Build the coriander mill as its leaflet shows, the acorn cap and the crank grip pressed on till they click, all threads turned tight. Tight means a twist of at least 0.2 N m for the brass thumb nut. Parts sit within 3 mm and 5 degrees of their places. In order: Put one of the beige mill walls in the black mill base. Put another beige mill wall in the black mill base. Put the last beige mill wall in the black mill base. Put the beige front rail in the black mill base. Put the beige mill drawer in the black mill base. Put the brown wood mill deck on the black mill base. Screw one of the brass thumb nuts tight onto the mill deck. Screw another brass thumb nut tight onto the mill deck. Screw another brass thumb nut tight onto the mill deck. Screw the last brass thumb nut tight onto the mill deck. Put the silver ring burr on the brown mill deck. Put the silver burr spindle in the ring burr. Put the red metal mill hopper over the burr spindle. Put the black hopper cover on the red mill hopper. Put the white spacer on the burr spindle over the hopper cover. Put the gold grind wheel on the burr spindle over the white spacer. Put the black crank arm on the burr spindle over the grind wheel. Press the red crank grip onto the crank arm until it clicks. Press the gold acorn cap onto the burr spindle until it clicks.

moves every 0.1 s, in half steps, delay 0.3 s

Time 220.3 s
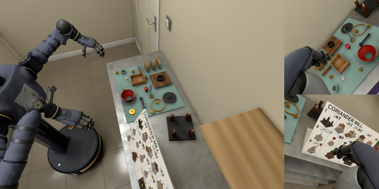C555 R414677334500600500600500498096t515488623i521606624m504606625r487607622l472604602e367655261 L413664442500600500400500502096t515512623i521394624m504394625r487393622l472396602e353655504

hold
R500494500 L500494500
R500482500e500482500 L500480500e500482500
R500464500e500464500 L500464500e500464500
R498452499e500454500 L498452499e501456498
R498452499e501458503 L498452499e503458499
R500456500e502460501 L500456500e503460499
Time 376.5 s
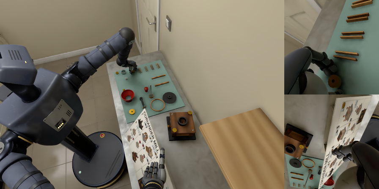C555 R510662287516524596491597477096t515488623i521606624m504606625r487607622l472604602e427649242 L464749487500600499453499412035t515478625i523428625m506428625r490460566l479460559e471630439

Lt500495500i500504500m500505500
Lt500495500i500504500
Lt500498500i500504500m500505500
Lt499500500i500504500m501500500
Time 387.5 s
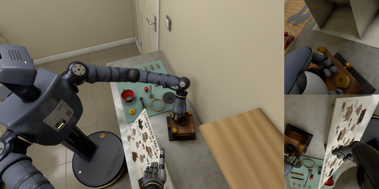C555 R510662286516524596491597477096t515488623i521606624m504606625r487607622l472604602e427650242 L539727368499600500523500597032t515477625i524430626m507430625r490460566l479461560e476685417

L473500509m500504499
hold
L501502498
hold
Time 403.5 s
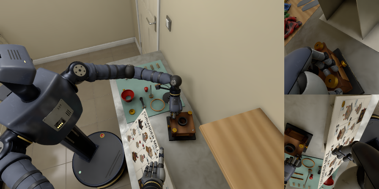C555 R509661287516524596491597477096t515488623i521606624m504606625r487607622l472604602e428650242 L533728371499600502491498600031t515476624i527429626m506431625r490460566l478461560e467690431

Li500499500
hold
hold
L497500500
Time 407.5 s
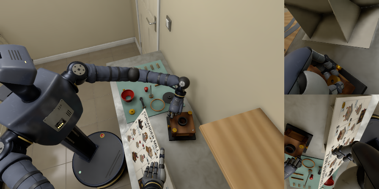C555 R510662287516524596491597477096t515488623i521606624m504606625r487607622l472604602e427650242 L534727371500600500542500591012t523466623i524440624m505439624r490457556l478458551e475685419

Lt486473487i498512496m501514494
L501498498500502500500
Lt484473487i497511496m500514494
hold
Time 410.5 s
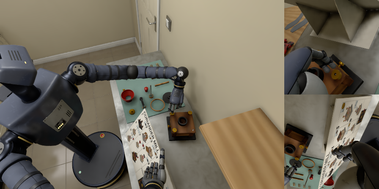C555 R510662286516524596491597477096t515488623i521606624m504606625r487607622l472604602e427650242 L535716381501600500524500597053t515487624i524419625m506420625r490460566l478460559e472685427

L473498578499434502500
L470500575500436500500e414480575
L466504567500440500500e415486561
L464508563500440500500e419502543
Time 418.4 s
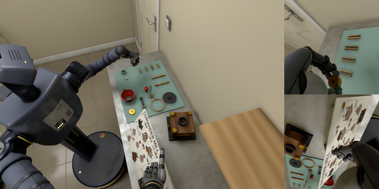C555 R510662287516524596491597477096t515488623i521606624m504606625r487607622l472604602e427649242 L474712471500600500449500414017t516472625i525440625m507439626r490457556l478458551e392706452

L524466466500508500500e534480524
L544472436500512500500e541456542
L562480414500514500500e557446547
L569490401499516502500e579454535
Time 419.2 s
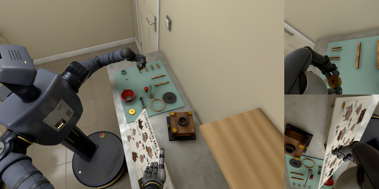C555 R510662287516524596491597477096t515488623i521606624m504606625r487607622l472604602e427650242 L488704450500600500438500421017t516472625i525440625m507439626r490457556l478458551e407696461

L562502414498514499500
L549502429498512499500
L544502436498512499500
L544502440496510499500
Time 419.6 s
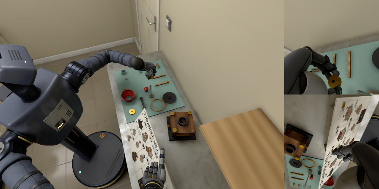C555 R510662287516524596491597477096t515488623i521606624m504606625r487607622l472604602e427649242 L504704428500600501429501430017t516472625i525440625m507439626r490457556l478458551e429684464

L542502442496510499500e553526460
L542504439498510499500
L547506433498512499500
L559506417498514499500
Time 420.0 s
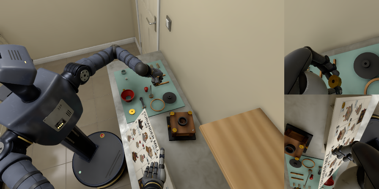C555 R510662287516524596491597477096t515488623i521606624m504606625r487607622l472604602e427650242 L514705415500600500424500435017t516472625i525440625m507439626r490457556l478458551e444674462

L567508403498516499500
L572510397500518497500
L572512397501518498500
L571514398500518500500
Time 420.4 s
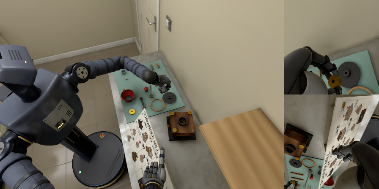C555 R510662287516524596491597477096t515488623i521606624m504606625r487607622l472604602e428650242 L525706399499600500418499443017t516472625i525440625m507439626r490457556l478458551e457685447

L571514398498518499500
L571516398498516496500
L571520398500516497500
L570524400498516499500
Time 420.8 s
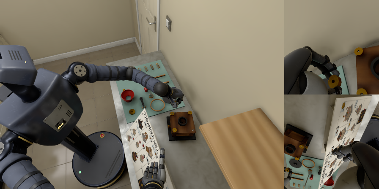C555 R510662287516524596491597477096t515488623i521606624m504606625r487607622l472604602e427650242 L541709376499600500411499454017t516472625i525440625m507439626r490457556l478458551e470690426

L566526407498516499500
L554530423500514497500
L540532445498510496500t502481494
L520532470
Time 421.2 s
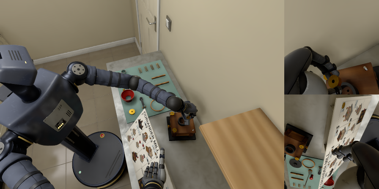C555 R510662287516524596491597477096t515488623i521606624m504606625r487607622l472604602e427650242 L556714354499600500406499465017t516472625i525440625m507439626r490457556l478458551e478688404

L507528490498502499500
hold
L500506503t501485496i498506498m499509496
Lt501487497i498505499m499508497
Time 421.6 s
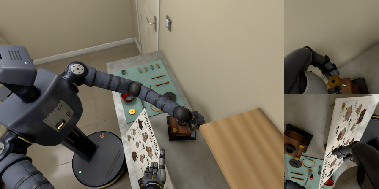C555 R510662286516524596491597477096t515488623i521606624m504606625r487607622l472604602e427650242 L564720343500600500404500471017t516472624i525440625m507439626r490457556l478458551e480685390

hold
L498500499i499506498
Le509482512
Le514468521
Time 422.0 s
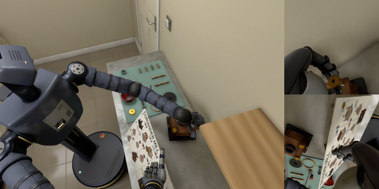C555 R510662287516524596491597477096t515488623i521606624m504606625r487607622l472604602e427650242 L564721344500600500404500472018t516472625i524439626m506439626r490457556l478458551e480686390

Lt500485495i499506498e516464522
Lt500486496e515464519
Lt500485495e512466517
Lt500483495i499507498m500509496e512462514
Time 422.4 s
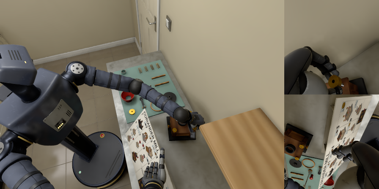C555 R510662287516524596491597477096t515488623i521606624m504606625r487607622l472604602e427649242 L564721343500600500404500472017t516472625i524440625m506439626r490457556l478458551e481682392

Le511460511
Lt501482495i498508498m499510496e511462509
L500498500m499510495e510460507
Li498508497e509458505
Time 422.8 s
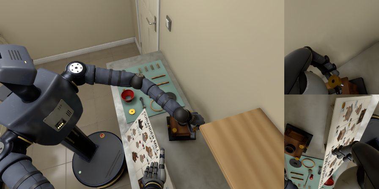C555 R510662287516524596491597477096t515488623i521606624m504606625r487607622l472604602e427649242 L564721343500600500404500472017t516472624i524440625m506439626r490457556l478458551e484675396

Le508460503
Le506472499
hold
hold
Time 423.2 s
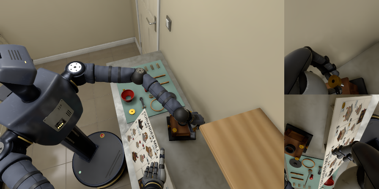C555 R510662287516524596491597477096t515488623i521606624m504606625r487607622l472604602e427649242 L564721343500600500404500472017t516472624i524440626m506440626r490457556l478458551e486666397

hold
hold
L500502500
L499506502
L499508502
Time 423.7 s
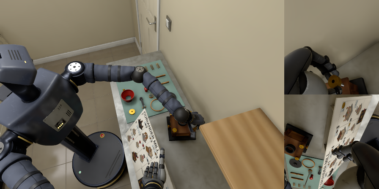C555 R510662287516524596491597477096t515488623i521606624m504606625r487607622l472604602e427649242 L564721343500600500404500472017t516472624i524440625m506440626r490457556l478458551e487662397

L500510503502500501500t500481494m500509496
L500510500
L498510499
L500510500
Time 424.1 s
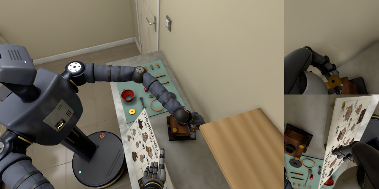C555 R510662287516524596491597477096t515488623i521606624m504606625r487607622l472604602e427649242 L564723344500600500404500472017t516472624i524440625m506440626r490457556l478458551e487663398

L500510500
L500510500
L500508500
hold
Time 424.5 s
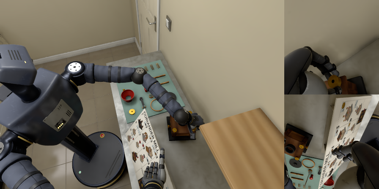C555 R510662287516524596491597477096t515488623i521606624m504606625r487607622l472604602e427649242 L564725344499600501404499472017t515472624i524440625m506439626r490457556l478458551e487664397

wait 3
L499500502t501484496i499506498m500508497
L496500502498498499500t500493499i499503500m500504499
Lt500501500i500499500m500499500
L495500504500500500500t500502500i500499500m500499500
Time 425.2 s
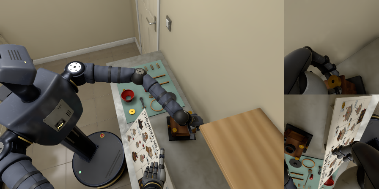C555 R510662287516524596491597477096t515488623i521606624m504606625r487607622l472604602e427649242 L564726343500600501404500472017t515472624i524440625m506439626r490457556l478458551e487665396

L483500519t500503499i500498499m500497499
L471502528t500504499i500497499m500497499
L488502486t500504500i499496499m500493500r500501504l500500502
L512500436t500502500i498498498m500494500l500501503e506498424
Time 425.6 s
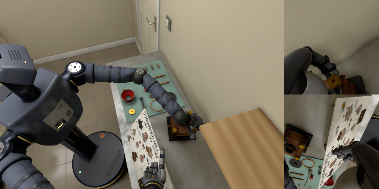C555 R510662287516524596491597477096t515488623i521606624m504606625r487607622l472604602e427649242 L564726344500600500404500471020t516473625i525438626m506437626r490457556l478458551e487665397

L530498445r500502507l501503504
L535498491i499500499l501502505
L515498542i500501501r500499503l500500503
L489498567i500501501r500500502l500500503
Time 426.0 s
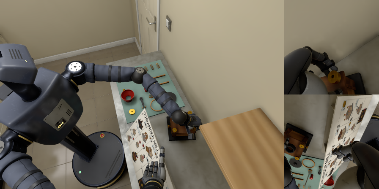C555 R510661288516524596491597477096t515488623i521606624m504606625r487607622l472604602e428649242 L562727342500600500404500471032t515477624i525430625m506430626r490458559l478459553e487665395

L467498553r500500502
L461500515t497496500
L484502452l501500501
L515500418r500501501l501500501
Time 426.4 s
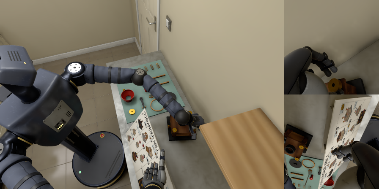C555 R510662286516524596491597477096t515488623i521606624m504606625r487607622l472604602e427650242 L565727346500600500404500471035t517480624i524430625m506430625r490458563l478460557e487665398

L533500444
L534500498e502494468
L515498549m500501500e502490530
L489496570
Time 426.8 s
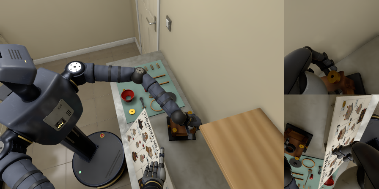C555 R510662287516524596491597477096t515488623i521606624m504606625r487607622l472604602e427649242 L562727341500600500404500471033t515476624i524429626m506428626r490459565l479461559e487666395

L465498552t498499500
L462500514
L485500453
L515500418
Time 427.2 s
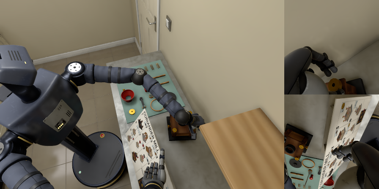C555 R510662286516524596491597477096t515488623i521606624m504606625r487607622l472604602e427650242 L565727346500600500404500471035t517480625i524430626m506430626r490460566l479461559e487664398

L533500444
L534500498
L515498549
L487498569
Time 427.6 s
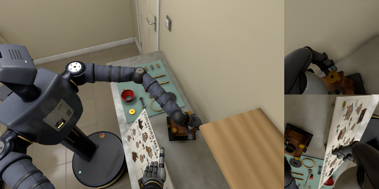C555 R510662287516524596491597477096t515488623i521606624m504606625r487607622l472604602e428650242 L562727341500600500404500471033t515476625i524429626m506428626r490460566l479461559e487665395

L465500552e497492573
L461500515t497496499
L483500454
L515500418
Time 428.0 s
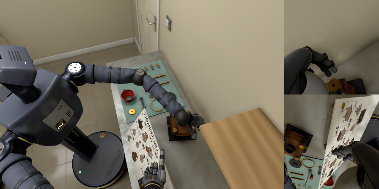C555 R510662286516524596491597477096t515488623i521606624m504606625r487607622l472604602e427650242 L565727346500600500404500472035t518480625i524430626m506430626r490460566l479461559e487665398

L534502443
L535500497
L515498549
L487498569
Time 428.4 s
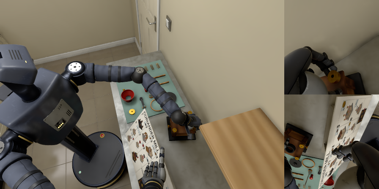C555 R510662287516524596491597477096t515488623i521606624m504606625r487607622l472604602e428650242 L562727341500600500404500471033t515476624i524429626m506428626r490460566l479461559e487665395

L467500553
L461500515e496490545
L483502454
L517500419
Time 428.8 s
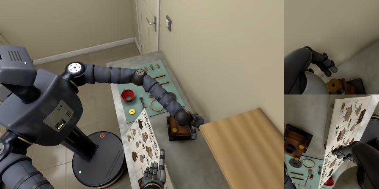C555 R510662286516524596491597477096t515488623i521606624m504606625r487607622l472604602e427650242 L565727346500600500404500472034t518479625i524430626m506430626r490460566l479461559e487665398

L533500444
L535500497
L515498549
L487498569
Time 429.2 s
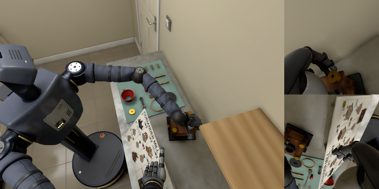C555 R510662287516524596491597477096t515488623i521606624m504606625r487607622l472604602e428650242 L562727341500600500404500471033t515476624i524429626m506428626r490460566l479461559e487665395

L465500552
L461500515
L483502454
L514500417e506498414
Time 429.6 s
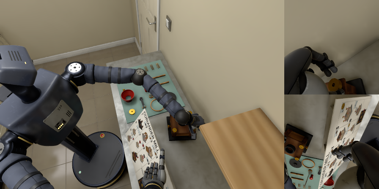C555 R510662286516524596491597477096t515488623i521606624m504606625r487607622l472604602e427650242 L565727346500600500404500471035t518480625i524430626m506430626r490460566l479461559e487665398

L515500431
hold
L498498499m500502499
hold
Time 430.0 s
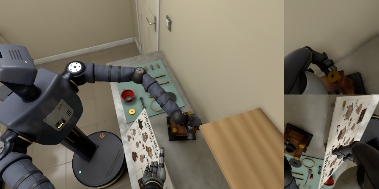C555 R510662287516524596491597477096t515488623i521606624m504606625r487607622l472604602e428650242 L562727341500600500404500471033t515476624i524429626m506428626r490460566l479461559e487665395

hold
hold
L520500510
L535498527
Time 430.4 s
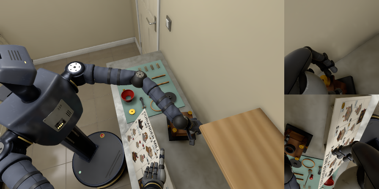C555 R510662287516524596491597477096t515488623i521606624m504606625r487607622l472604602e427650242 L562727337500600500404500471031t515476624i524430626m506430625r490460566l479461559e487665391

L517498551
L488500564
L465500552t497499500
L458500518t495495499
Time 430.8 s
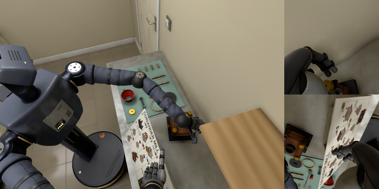C555 R510662286516524596491597477096t515488623i521606624m504606625r487607622l472604602e427650242 L567727340500600500404500471031t515476624i524430626m506430625r490460566l479461559e487665391

L482502458t499498500
L515502421e506498414
L534500443t501500500
L535498494
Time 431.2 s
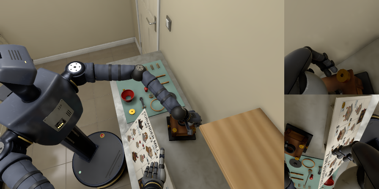C555 R510662287516524596491597477096t515488623i521606624m504606625r487607622l472604602e427650242 L561726349500600500404500471031t515477624i524430626m506430625r490460566l479461559e486665403

L515498549
L488498571
L466500554t498499500
L461500515t496495499
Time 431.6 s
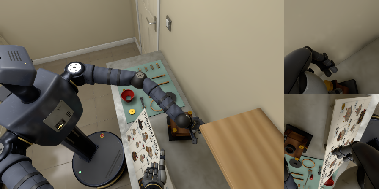C555 R510662286516524596491597478096t515488623i521606624m504606625r487607622l472604602e427649242 L566727339500600501404500471031t515476624i524430626m506430625r490460566l479461559e487665390

L484502452t499499500
L515502418
L533500444
L535498497
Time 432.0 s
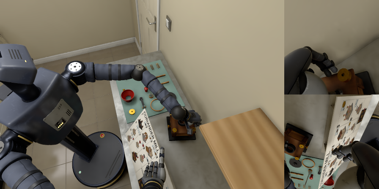C555 R510662288516524596491597477096t515488623i521606624m504606625r487607622l472604602e427649242 L561727349500600500404500471031t515476624i524430626m506430625r490460566l479461559e486665404

L515498549e501494531
L487500569e499490573
L467500553
L461500515t497495499
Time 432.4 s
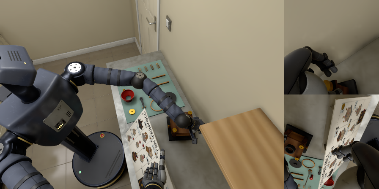C555 R510662286516524596491597478096t515488623i521606624m504606625r487607622l472604602e427649242 L567727339500600501404500471031t515476624i524430626m506430625r490460566l479461559e486666390

L483500454t499498500
L515500418
L534500446
L535500497
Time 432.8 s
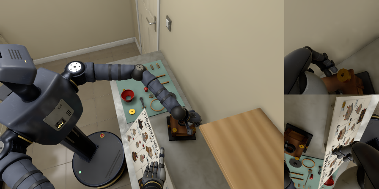C555 R510662287516524596491597477096t515488623i521606624m504606625r487607622l472604602e427649242 L561727349500600500404500471032t515477625i524430626m506430625r490460566l479461559e486665403

L515498549
L487498569
L467500553e497492573
L459500517
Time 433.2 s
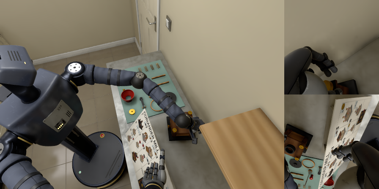C555 R510662286516524596491597478096t515488623i521606624m504606625r487607622l472604602e427649242 L567727339500600501404500471031t515476625i524430626m506430625r490460566l479461559e487666390

L484500455
L517502419
L533502444
L534500498
